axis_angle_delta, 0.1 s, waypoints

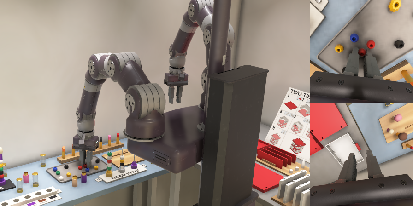R 386 -337 240, -1 0 -100, 41 91 0, 26. L 493 76 20, 0 0 -100, 87 50 0, 16. Base. Camera -883 1168 902, 64 -69 -33, -72 -69 5

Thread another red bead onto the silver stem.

right position: 0.0 0.0 0.0; rotation: -0.02 -1.00 -0.08 0.3
left position: 0.0 0.1 1.7; rotation: -0.43 -0.71 0.56 0.5; gripper: 1.1
base: 0.0 0.0 0.0
